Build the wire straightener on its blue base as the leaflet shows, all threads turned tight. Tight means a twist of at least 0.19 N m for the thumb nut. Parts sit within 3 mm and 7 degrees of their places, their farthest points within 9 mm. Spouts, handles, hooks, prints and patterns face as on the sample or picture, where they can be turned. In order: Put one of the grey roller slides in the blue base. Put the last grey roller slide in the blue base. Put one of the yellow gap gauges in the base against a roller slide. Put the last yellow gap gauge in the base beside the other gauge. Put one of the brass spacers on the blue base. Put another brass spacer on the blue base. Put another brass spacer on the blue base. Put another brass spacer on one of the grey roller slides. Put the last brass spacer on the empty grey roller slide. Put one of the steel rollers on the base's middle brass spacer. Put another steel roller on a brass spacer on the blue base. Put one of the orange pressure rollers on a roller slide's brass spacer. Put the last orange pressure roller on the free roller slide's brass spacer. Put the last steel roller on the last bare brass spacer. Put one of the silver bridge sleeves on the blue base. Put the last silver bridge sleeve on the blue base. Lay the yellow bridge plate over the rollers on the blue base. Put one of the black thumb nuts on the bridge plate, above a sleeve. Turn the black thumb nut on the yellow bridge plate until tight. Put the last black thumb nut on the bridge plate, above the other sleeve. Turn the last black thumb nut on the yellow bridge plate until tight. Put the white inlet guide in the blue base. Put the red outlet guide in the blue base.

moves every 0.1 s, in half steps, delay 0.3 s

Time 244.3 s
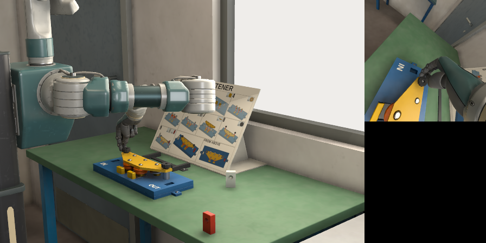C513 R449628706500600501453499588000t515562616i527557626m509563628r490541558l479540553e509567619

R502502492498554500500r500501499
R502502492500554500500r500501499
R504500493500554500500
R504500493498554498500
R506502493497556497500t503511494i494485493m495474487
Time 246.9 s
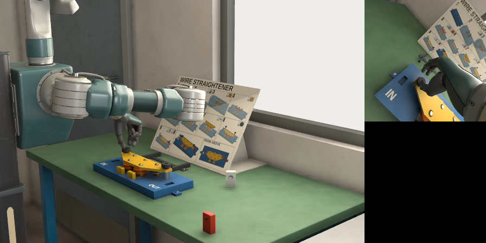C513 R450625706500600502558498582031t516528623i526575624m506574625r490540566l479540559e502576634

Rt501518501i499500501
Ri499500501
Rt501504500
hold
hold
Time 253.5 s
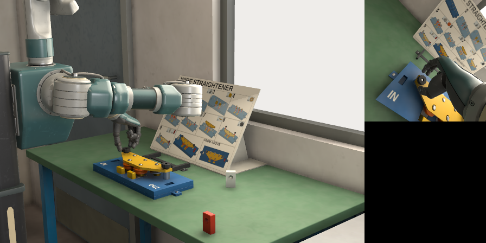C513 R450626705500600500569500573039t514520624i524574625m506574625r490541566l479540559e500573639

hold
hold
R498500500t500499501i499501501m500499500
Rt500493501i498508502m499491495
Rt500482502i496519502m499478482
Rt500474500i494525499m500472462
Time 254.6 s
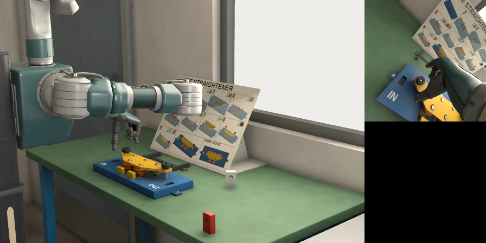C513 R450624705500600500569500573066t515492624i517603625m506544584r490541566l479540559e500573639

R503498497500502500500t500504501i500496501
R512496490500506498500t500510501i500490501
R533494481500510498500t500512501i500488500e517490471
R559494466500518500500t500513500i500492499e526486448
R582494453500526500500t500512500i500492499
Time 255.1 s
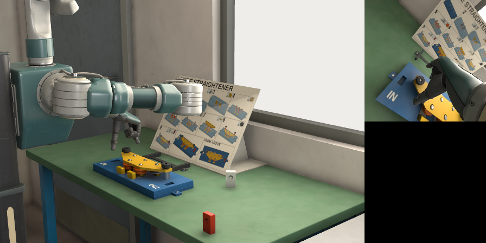C513 R450624705500600500569500572066t515490624i515600626m506543574r490541566l479540559e501573639

R596496446500530500500t500512500i500489500
R600498444498530500500t500513500i500487500
R603500443498532500500t500503500i500497500e525494405
R601500442498532500500t501514498i501487498m500500498r500500498l500500499e518492408
R601500442500532498500t500501500i500497500m501500500r500499500l500500501e515488407
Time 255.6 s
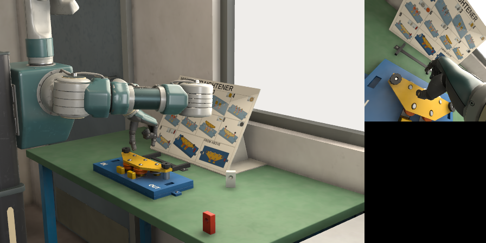C513 R466623696500600501580500560040t515508624i515584625m506543574r490541566l479540559e507571624

R601500442500532498500t500502500m500500501
R603500443500532500500t500507499i500492499m500501500l500499500
R603500443498532500500t500501500i500501500m500500501l500499500
R601500442498532500500e496494425
R601498442500532498500t500496501m500500501e493492431
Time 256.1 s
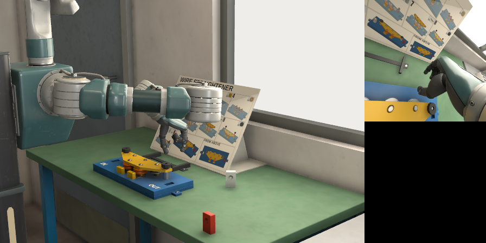C513 R495623679500600501595500533025t515518624i515574625m506543574r490540566l479539560e512569601

R601498442500530498500e491490439
R600504444498530498500e491498447
R598508446498530500500e492500455
R582516455500526500500e492504470
R550528470500516498500e495506485
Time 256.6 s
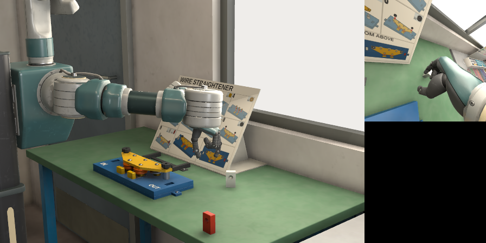C513 R521623664500600500600500506025t515519624i515575625m506544575r490540566l479539559e510567582

R521534486500508498500e497512493
R505524497
hold
hold
hold
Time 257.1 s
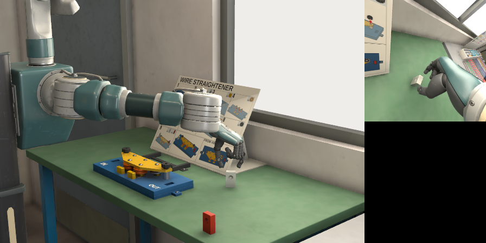C513 R536629656500600500600500490025t515519624i515575625m506544575r490540566l479539559e509569576

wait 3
R500512502
R500526502t500504500i500499500
R500530502t500506500i500496500
R498522502t500506500
Rt500505500i500496500
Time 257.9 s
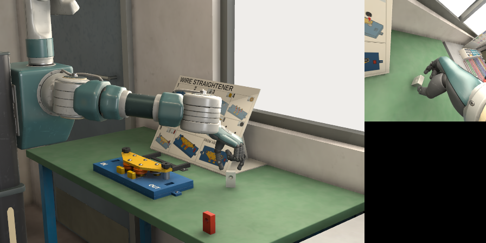C513 R536632656500600500599500490025t515519624i515575625m506544575r490540566l479539559e509569576

Rt500504500i500496500
R498498500500502500500t500504500
Rt499501500i499501500
Rt500505498i500496499m500500499l500501500
Rt501511497i501489498m500500497r500501498l501501498
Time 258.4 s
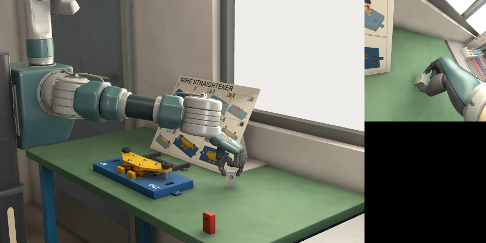C513 R536636656500600500599500490016t515526625i516570625m506544575r490540566l479539559e509572577

Rt501515496i502484496r500500497
Rm500500497r500500497l501500497
Rt501515496i502485496m500500497r500500497
R498490502m500500497r500500497l500500498
R498476502m500500497r500500497l500500498
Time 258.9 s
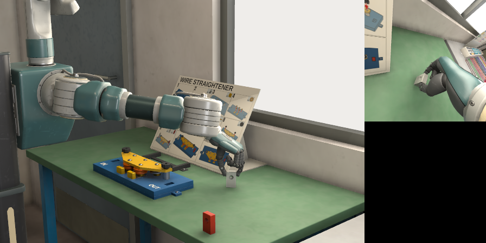C513 R537636656500600500599500489013t515528624i515569625m506544572r490540564l479539558e509572577

R498448502m500500497r500500497l500501498
R496418499
R485402505498496498500m500500497r500501498l500501498e501462494
R466400517498492498500e504458509
R439422534498488498500m500500497r500501498l500501498
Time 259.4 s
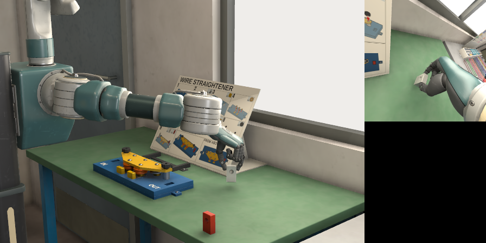C513 R537629656500600500599500489013t515528624i515569625m506544567r490540559l479540554e509570576

R416452545497484495500
R402478552495480495500
R396492555495478495500m500501499r499501499e512498566
R396498555497478495500e507496571
R394500554497478495500e505494579
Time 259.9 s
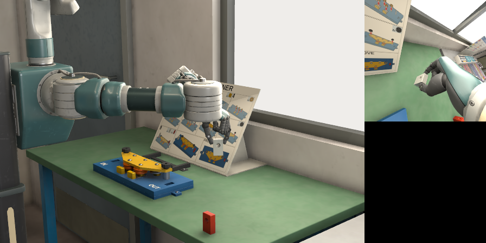C513 R524610663503600499600497499013t515528624i515569625m507544563r490541557l478541552e510562580

R394500554497478495500r500502499l500500499e498468592
R396500555495476495500e490442600
R396498555495478495500e481426606
R396498555495478495500e467420612
R396498555495478495500e454418613
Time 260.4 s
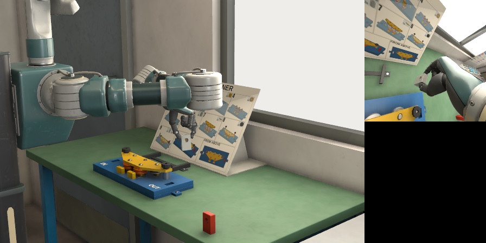C513 R501610676507600497598493516013t515528624i515569625m506545563r490542556l478542551e512560600

R396498555495478495500e442426612
R396498553495478497500e438442603
R396500553495478497500e437470599
R398500553493478496500e438492593
R396500555493478496500e437510590
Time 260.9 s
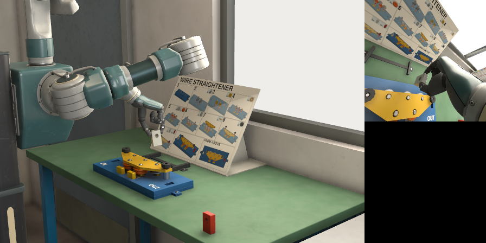C513 R473610691514599494592489537013t515528624i515569625m506545563r490543555l478542551e503540629

R396502555495478497500e444542584
R396510555495478497500e449576581
R412532546495482497500e458606569
R435564533497486497500e466622550
R461578518
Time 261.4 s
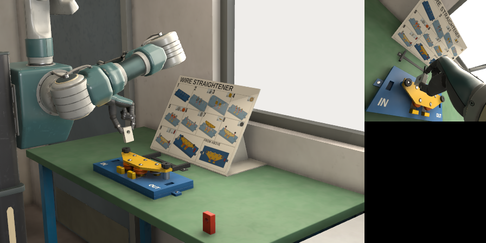C513 R448610705519598491583489554013t515528624i515569625m506545563r490543555l478542551e487539653

R484570507
R496546499e503580495
R498526498e509582488
R500512498
hold
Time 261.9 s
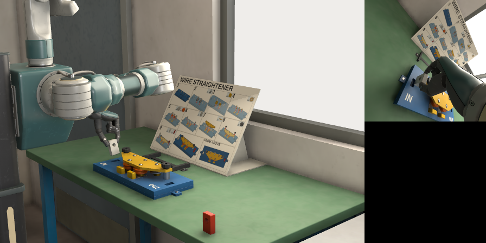C513 R436624711521597490578489561013t515528624i515569625m506545563r490543555l478542551e479562665

R498500498
hold
hold
hold
hold
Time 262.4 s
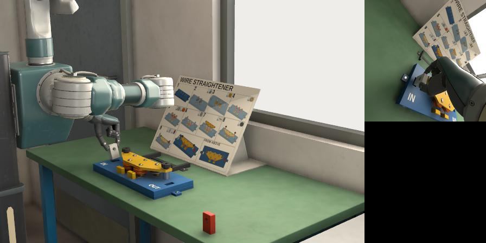C513 R436628711521597491578489561013t515528624i515569625m506545563r490543555l478542551e480573664

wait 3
R500502500498500498500t503514496
R500504500499500496500e496512501
R500508500499500496500
R498510500
R496508499
R492504498t500514496
R492500498
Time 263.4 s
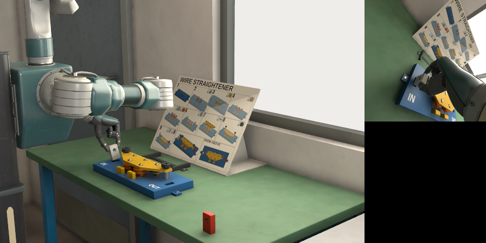C513 R437629711523597490578488561013t517528624i515569625m506545563r490543555l478542551e479574664

R494498499502500502500
R503500497505500513500e523516479
R510500492511500525500
R517502489512500529500
R516502491512500527500e550504452
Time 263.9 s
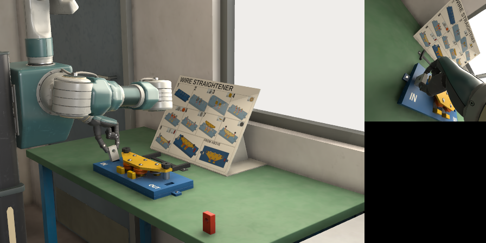C513 R436629711522597491578488561013t516529624i515569625m506545563r490543555l478542551e478575664

R510508494508500518500e534490469
R505510497e518486485
R500514500e505492497
R500516500
hold
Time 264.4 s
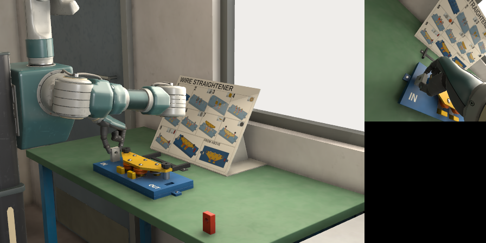C513 R438631710502600500579499561013t516529624i515569625m506545563r490543555l478542551e489577654

R498504500
hold
hold
hold
R498500500t500507498i501492498
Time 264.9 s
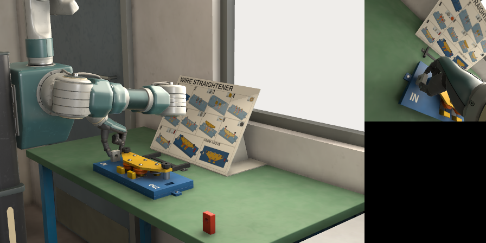C513 R439633710502600499579499561013t516529624i515569625m506545563r490543555l478542551e489577654

R498502500t501500500i500499500
Rt500499500i500501500
Rt500499500i500502500
Rt500498500i500502500
Rt500498500i500503500
Rt500497500i500503500
Rt500495500i500502500m500499504r500498504l500499503
R498496500t500495500m500499506
R500482498500498500500t500496500i500501500m500500507r500498507l501498506
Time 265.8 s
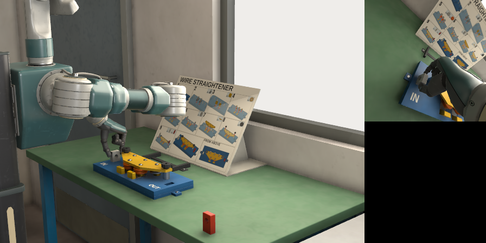C513 R439634710502600499579499561018t515525624i515572625m506545563r490543555l478542551e489577654

R505464495t500497500m500500506r500500504l501499503
R525444481500492500500m500500505r500500504
R545432463500484500500l500500502
R570440444500476500500m500500502r500500502
R585460431500472500500r500500502e580460370
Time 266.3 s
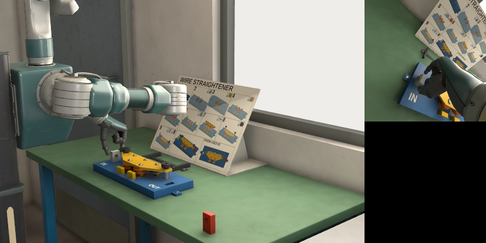C513 R439630710502600499579499561024t515520624i515574625m506544570r490541562l478539556e490576653

R592482426498468502500l501500502e575468345
R593492424498468502500r500499501e560480329
R592498426500468500500r500499501e542488319
R592500426500468500500e523490313
R591500424500468500500e503488312
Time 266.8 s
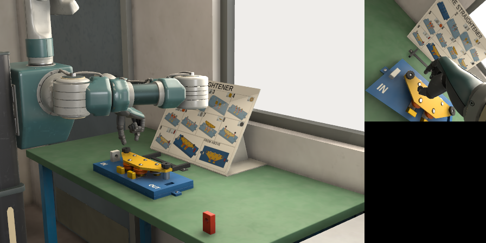C513 R457618696502600500565499576025t515519624i515575625m506544574r490541565l478539558e506566628

R589500421498466500500
R586500417500466500500
R583500414500466502500
R576500408500466500500
R569498403498464500500
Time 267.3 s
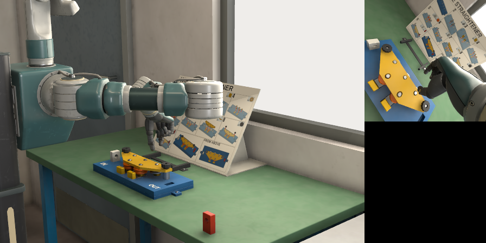C513 R480618676501600499541500591025t515519624i515575625m506544574r490540566l479539559e510563582

R560500397498464500500
R554500395500464500500
R545500391500464500500
R539498388500464500500
R529498386498464500500
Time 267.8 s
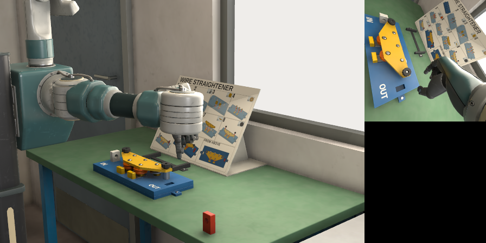C513 R497618655501600500515500599025t515519624i515575625m506544574r490540566l479539559e495563547

R524500384498464502500
R518500383498464502500
R514500380500466500500
R512500380500466500500
R510500379498466500500
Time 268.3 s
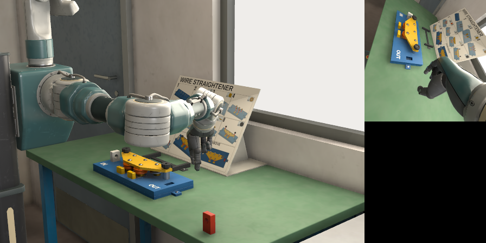C513 R508618627501600500486500599025t515519624i515575625m506544574r490540566l479539559e477563529

R512502382498466502500
R511506384498466502500
R513520388498468502500
R510534400498472500500
R506550436498482500500
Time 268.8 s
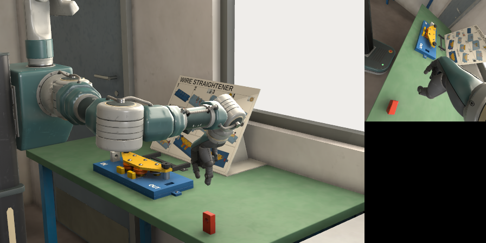C513 R512618596501600501458500591025t515519624i515575625m506544574r490540566l479539559e464563521

R502554474
R500542498498496502500
R499520504
hold
hold
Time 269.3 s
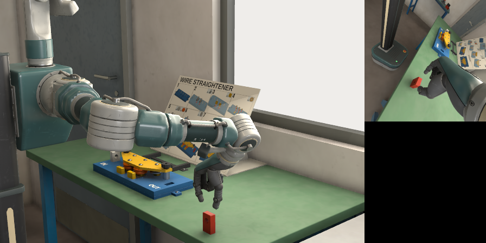C513 R514627573500600501440499580025t515519624i515575625m506544574r490540566l479539559e462562520

hold
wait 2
Re495520497
Re495520497
hold
R498500502
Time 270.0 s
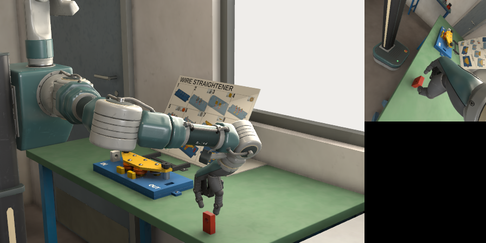C513 R514630573500600500439500579025t515519624i515575625m506544574r490540566l479539559e463562521

R498506502500502500500
R500512502
R500520502
R500524502500502498500t500502500i500498500
R498520502t500504500i500496500
